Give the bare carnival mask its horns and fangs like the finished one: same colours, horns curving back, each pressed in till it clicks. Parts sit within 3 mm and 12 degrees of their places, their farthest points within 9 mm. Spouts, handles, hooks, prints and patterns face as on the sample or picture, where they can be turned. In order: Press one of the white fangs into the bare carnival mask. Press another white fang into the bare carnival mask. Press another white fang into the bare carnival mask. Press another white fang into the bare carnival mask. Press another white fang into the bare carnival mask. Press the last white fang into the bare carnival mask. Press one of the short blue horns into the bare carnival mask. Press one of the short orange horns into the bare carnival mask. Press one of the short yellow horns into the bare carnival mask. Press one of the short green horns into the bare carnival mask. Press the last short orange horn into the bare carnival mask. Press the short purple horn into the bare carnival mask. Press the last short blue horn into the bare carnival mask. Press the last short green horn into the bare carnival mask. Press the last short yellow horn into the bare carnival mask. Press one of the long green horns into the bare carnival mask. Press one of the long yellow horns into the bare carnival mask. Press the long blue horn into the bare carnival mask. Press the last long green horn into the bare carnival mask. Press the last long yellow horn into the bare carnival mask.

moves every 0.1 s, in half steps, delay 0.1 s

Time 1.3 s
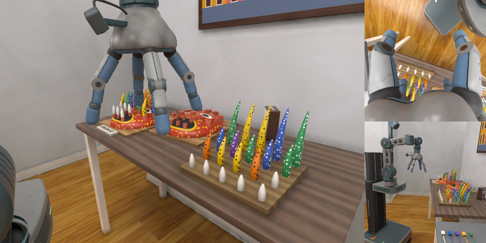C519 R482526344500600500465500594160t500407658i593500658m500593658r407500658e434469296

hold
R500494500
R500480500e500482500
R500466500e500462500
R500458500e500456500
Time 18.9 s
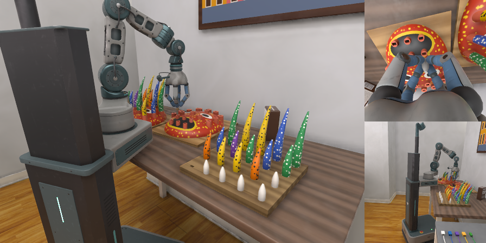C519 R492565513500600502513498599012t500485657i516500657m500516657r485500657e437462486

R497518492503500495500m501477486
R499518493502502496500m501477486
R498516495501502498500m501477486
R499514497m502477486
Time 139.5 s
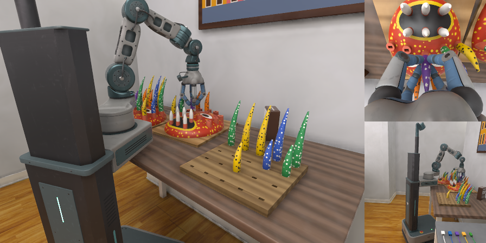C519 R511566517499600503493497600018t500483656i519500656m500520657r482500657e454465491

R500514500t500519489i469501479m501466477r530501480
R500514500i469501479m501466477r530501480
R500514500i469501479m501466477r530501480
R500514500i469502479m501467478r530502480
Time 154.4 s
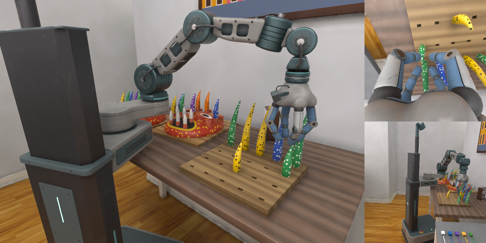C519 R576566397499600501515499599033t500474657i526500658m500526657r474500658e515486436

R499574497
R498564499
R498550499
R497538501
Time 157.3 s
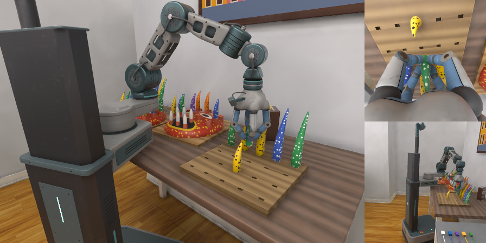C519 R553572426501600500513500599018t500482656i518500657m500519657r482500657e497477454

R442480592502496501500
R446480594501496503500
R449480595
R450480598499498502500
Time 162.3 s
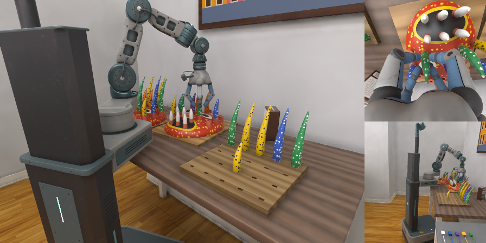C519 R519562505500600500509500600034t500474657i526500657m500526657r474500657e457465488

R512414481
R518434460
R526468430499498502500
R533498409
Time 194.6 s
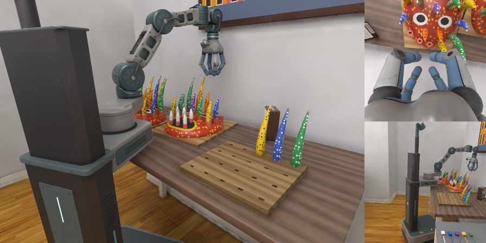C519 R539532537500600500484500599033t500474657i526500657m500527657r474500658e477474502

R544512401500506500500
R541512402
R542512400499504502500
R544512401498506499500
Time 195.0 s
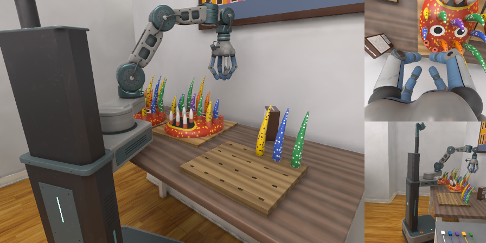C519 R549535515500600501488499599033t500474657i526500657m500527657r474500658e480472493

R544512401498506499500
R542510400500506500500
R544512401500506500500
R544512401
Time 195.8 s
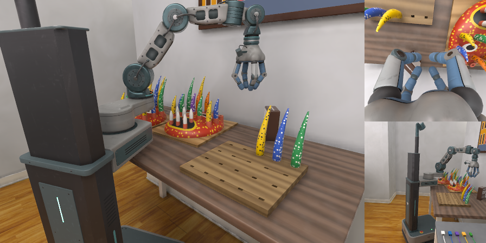C519 R568540472500600500495500600033t500474657i526500657m500527657r474500658e496475475

R543512403498504499500
R544512401498504499500
R542512400501504498500
R541512402501504498500
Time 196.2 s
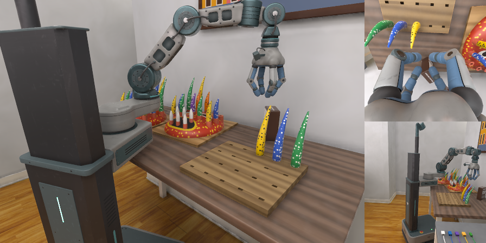C519 R577542450499600500498500600033t500474657i526500657m500527657r474500658e507479464

R539516405498504499500
R527528424
R512544446500502500500
R494564463501502498500
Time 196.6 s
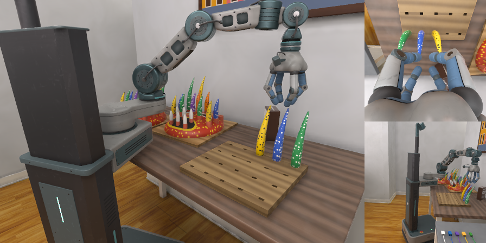C519 R585547431499600500500500600033t500474657i526500657m500526657r474500658e517485452

R485578477
R483576485
R484562487
R488550489
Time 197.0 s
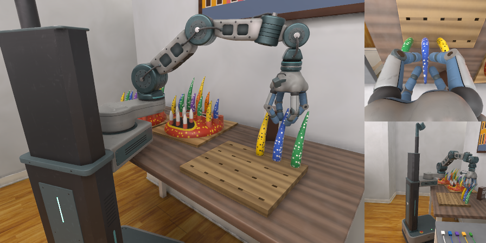C519 R583562425500600501501499600033t500474657i526500657m500526657r474500658e516488449

R490538493
R494526495
R496516496
R498508499
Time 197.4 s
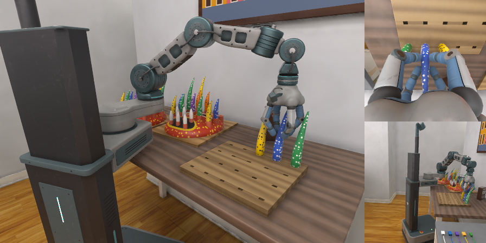C519 R581571422500600500501500600033t500474657i526500657m500526657r474500658e516489449

hold
hold
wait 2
Rt500504500i496500500m500496500r505500500
hold
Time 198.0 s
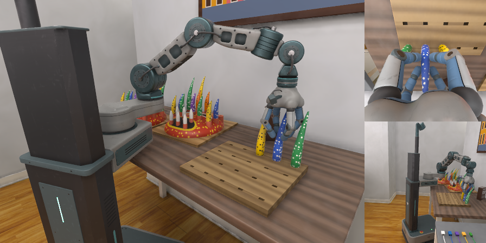C519 R581572422500600500501500600033t500474657i526500657m500526657r474500658e516489449

Rt500505500i496500500r505500500
R498500499t500505500i496500500m500496500r505500500
Rt500504500i496500500m500496500r505500500
Rt500505500i496500500r505500500
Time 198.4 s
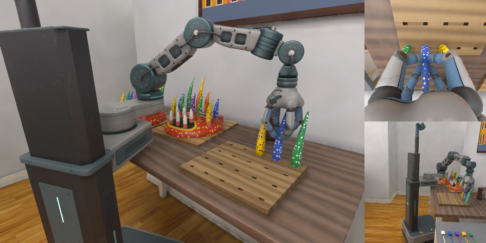C519 R581572422500600500501500600022t500480657i521500657m500522657r480500658e516489449

Rt500501500i499500500m500501500r501500499
Rt500508496i488500494m500488494r513500493
Rt500516491i475500486m500475486r525500485
Rt500521487i467500479m500467480r533500478
R500486500m500469480
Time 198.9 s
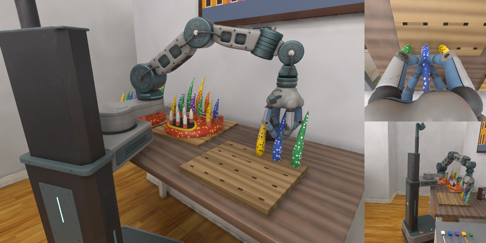C519 R581572422500600500501500600017t500483657i519500657m500520656r483500657e516489449

R502464501r531500479
R503438504
R504414509
R507404522e495482509
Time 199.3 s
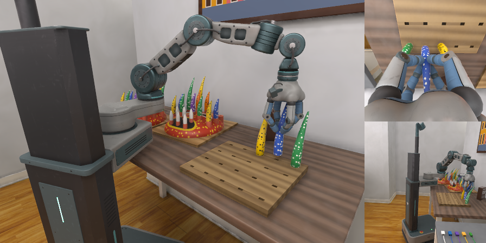C519 R581564423500600500501500600016t500484656i518500657m500519656r484500657e515487449

R512408542
R521424565
R528446582499498502500e516488526
R529470593e514484530
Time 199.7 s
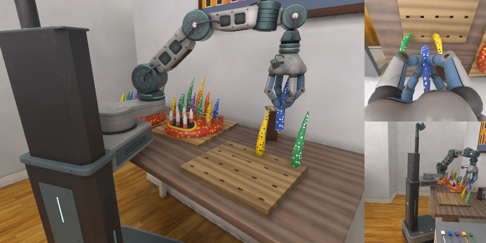C519 R584545431500600500501500600016t500484656i519500657m500519656r484500657e515483453

R524486599500498500500
R511494602
R495496607500498500500
R481496607
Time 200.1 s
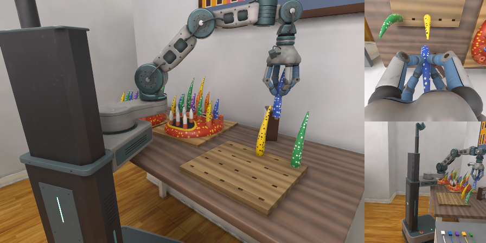C519 R588541452500600500500500600016t500484656i519500657m500519656r484500657e517481461

R471496602500498500500
R461494599500496500500
R455494598
R452496595502498501500
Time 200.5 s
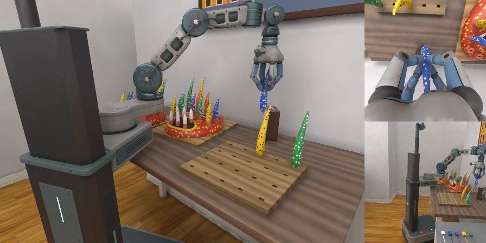C519 R582540475500600499498501600016t500484656i519500657m500519656r484500657e510479473

R448496593502498501500
R445494591500498500500
R442496592500498500500
R441496589500498500500t500518490i469501479r530501480
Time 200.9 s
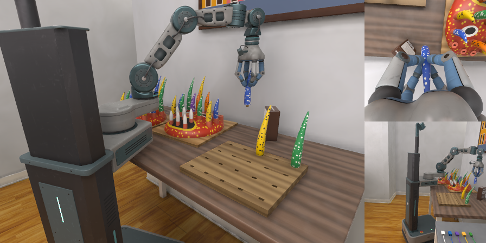C519 R571539495500600500497500600016t500484656i519500657m500519656r484500657e500475483

R440496586500498500500
R440496588
R440496588502498501500
R440498588502496501500
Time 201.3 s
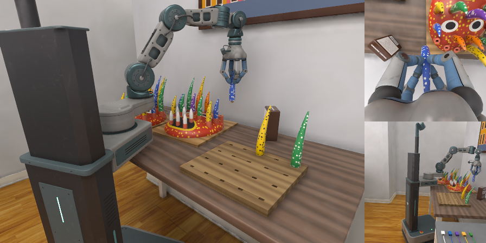C519 R558539515501600500495500600016t500484656i519500657m500519656r484500657e490473491

R440498588
R440506586499498502500
R441518585i468501479m501469480r530501480
R452530572499500502500e478516538
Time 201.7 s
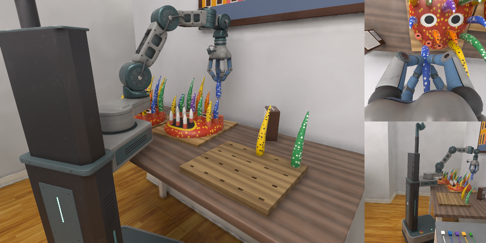C519 R545539534500600500493500600016t500484656i519500657m500519656r484500657e482472499

R464542553498498504500i468501479m501469480r530501480e492520534
R479544532497498505500i468501479m501469480r530501480
R491534513498500504500i468501478m501469479r530501480
R498520504i468501478m501469479r530501480
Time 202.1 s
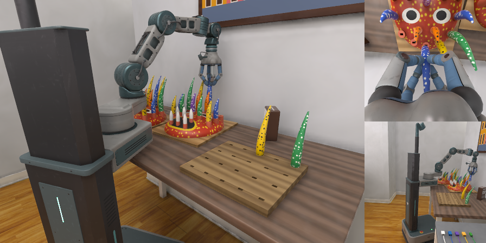C519 R536547546497600498493502600016t500484656i519500657m500519656r484500657e480476506

R498508499i468501478m501469479r530501480
Ri468501478m501469480r530501480
Ri468501478m501469480r530501480
Ri468501478m501469480r530501480
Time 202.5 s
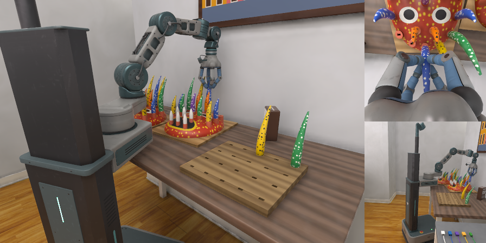C519 R536550546497600498493502600016t500484656i518500657m500519656r484500657e480476506

Ri468501478m501469479r530501480
Ri468501478m501469479r530501480
Ri468501478m501469479r530501480
Ri468501478m501469479r530502480
R500504500i468502478m501469479r530502480
R500512500i468502478m501469479r530502480
R501518498499500502500i468502478m501469479r530502480
R501520498i468502478m501469479r530502480
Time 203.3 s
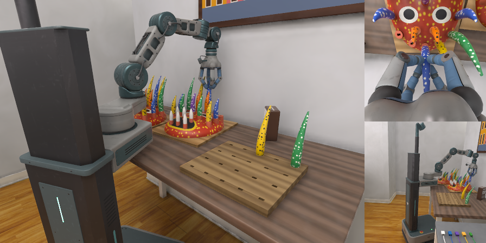C519 R536551546497600498493502600016t500484656i518500657m500519656r484500657e480476506

R503518499i468502478m501469479r530502480
R500514500502500501500i468502478m501469480r530502480
R500512500i468502478m501469480r530502480
R501512498i468502478m501469480r530502480
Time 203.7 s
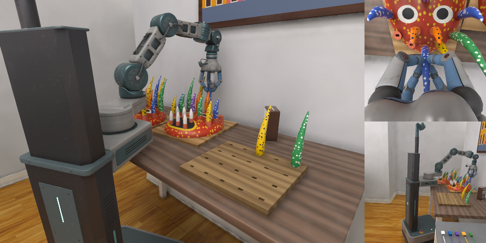C519 R536555546496600498493502600016t500484656i518500657m500519656r484500657e481477506

R501514498i468502478m501469480r530502481
R500514500i468502478m501469480r530502481
R500512500i468502478m501469480r530502481
R500514500i468502478m501469480r530502481
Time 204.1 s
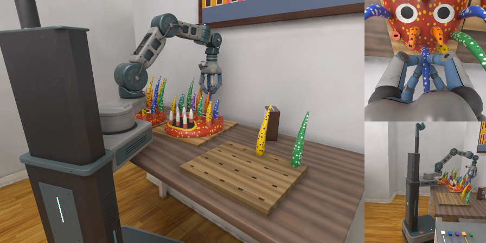C519 R536558546496600498493501600016t500484656i518500657m500519656r484500657e481478507

R500514500i468502478m501469480r530502481
R500520500i468502478m501469479r530502480
R500522500i468502478m501469479r530502480
Rt500519488i470500480m500470480r531500479
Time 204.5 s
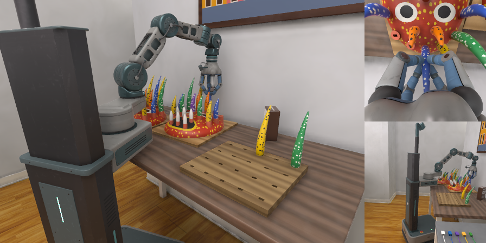C519 R536559546496600499493501600016t500484656i518500656m500519656r484500657e482478507

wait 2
R498508499
R498498499
R500498500
Rt500514492i476500486m500477486r524500485
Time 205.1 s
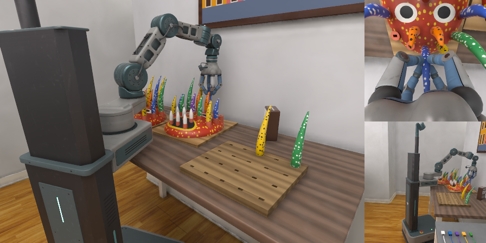C519 R536559546496600498493501600016t500484656i519500656m500519656r484500656e481478507

Rt500505498i492500496m500492496r508500496
R500500500t500499500i501500500m500501500r499500500
Rt500497500i503500500m500503500r497500500
R502494501t500495500i505500500m500504500r496500500
R504476504502500496500
R508452511505500491500t500497500i502500500r495500500
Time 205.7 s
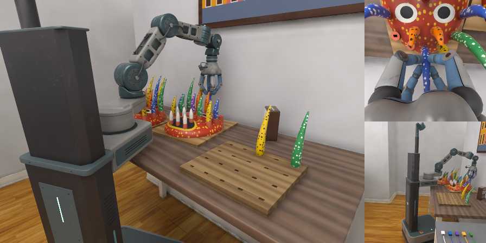C519 R536558546496600498493501600023t500481656i522500657m500523656r481500657e482478507

R513426518t500497500i501500500r495500500
R518410518t500497501i501500501m500501501
R519412503500502500500t500497502m500501501r497500501
R510424480t500498501i501500501m500501501
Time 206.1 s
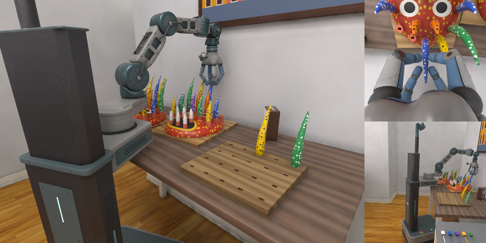C519 R539544549500600500493500600029t500477656i524500657m500524657r476500657e482476506

R499448445i501500500m500501500
R493476416t500499500
R489494398499502502500
R490502392
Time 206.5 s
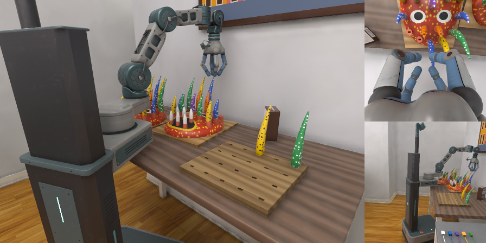C519 R540532539500600501494499600032t500475657i526500657m500526657r474500658e479471500

R503506392
R516506394498502499500
R527508395
R535508396
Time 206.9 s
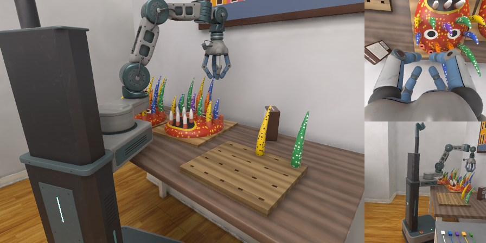C519 R540533516500600501495499600033t500474657i526500657m500526657r474500658e473466489

R543506398499502502500e526504475
R548508401
R551508405498502499500
R553508404
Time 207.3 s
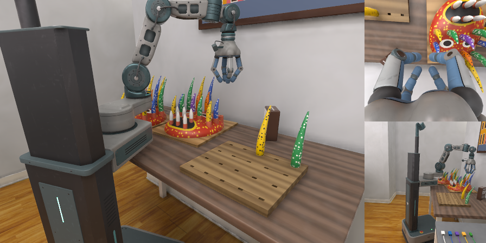C519 R549535493499600500496499600033t500474657i526500657m500526657r474500658e478466483

R555506405498502499500
R557508406500504500500
R560508409
R560508409
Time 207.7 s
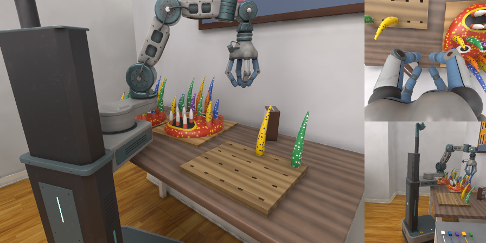C519 R561536473500600500498500600033t500474657i526500657m500526657r474500658e490468475

R561506410
R561506410499502497500
R561508410
R561508410500502500500
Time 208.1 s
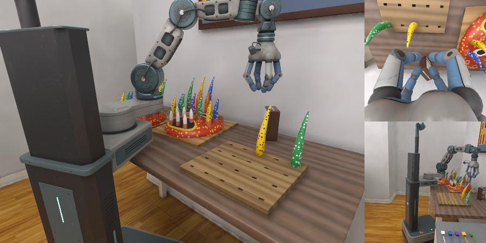C519 R575538453500600500499500600033t500474657i526500657m500526657r474500658e504473464

R562508408500502500500
R562508408
R557514410499502497500
R551524414
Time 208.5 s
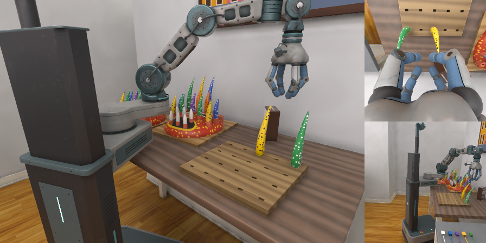C519 R588540433499600500500500600033t500474657i526500657m500526657r474500658e519481450

R535546426e533526440
R516568441500502500500e513510457
R496584460e497502480
R484590474
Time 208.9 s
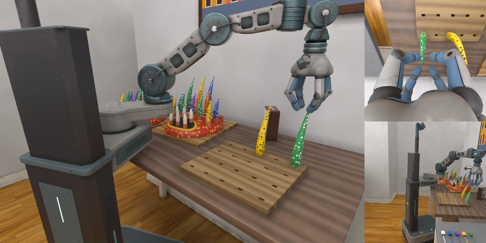C519 R596549417499600500501500600033t500474657i526500657m500526657r474500658e527488437

R481580484
R484566487
R488552489
R490540493
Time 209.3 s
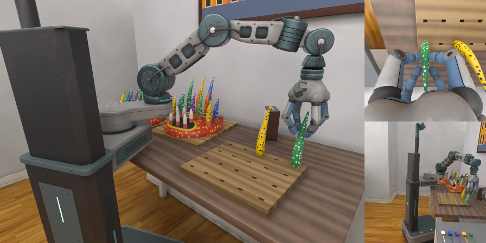C519 R593567412499600500502500600033t500474657i526500657m500526657r474500658e526489436

R493526496
R495516497
hold
R498502499
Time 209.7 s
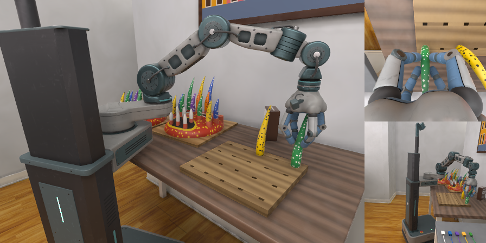C519 R591573411500600500502500600033t500474657i526500657m500526657r474500658e526490435

hold
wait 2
Rt500505500i496500500m500496500r506500500
hold
Rt500505500i496500500m500496500r506500500
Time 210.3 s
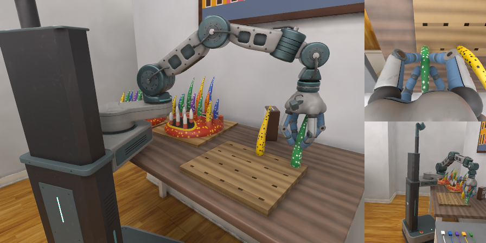C519 R591573411500600500502500600029t500476658i524500657m500525657r476500658e526490435

Rt500505500i495500500m500496500r506500500
Rt500505500m500496500r506500500
Rt500501500i498500500m500496500r501500499
Rt500505498i493500497m500493497r508500496
Rt500513492i480500489m500481489r521500488
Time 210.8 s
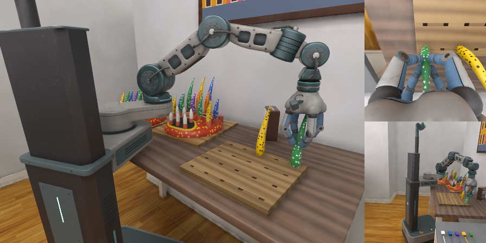C519 R591573411500600500502500600022t500480658i521500658m500521658r481500658e526490435

Rt500521488i469500481m500471481r532500480
Rt500522487i467500479m500469480r533500478
R502486501i468500479m500469480
R502462501t500520488
